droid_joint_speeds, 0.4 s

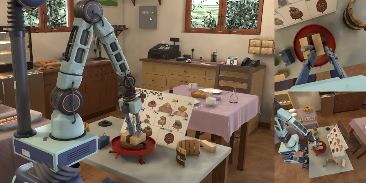R joints 19 12 3 141 12 14 -26, 384 -81 141, 24 0 -97, -1 -100 0, 42. Torso joints 328. Base. Camera -727 -914 674, 78 58 -23, 60 -80 1

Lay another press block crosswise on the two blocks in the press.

[0.28, 0.15, -0.07, -0.41, 0.03, 0.31, -0.28, 0.69, 0.000, 0.000, 0.000, 0.000]
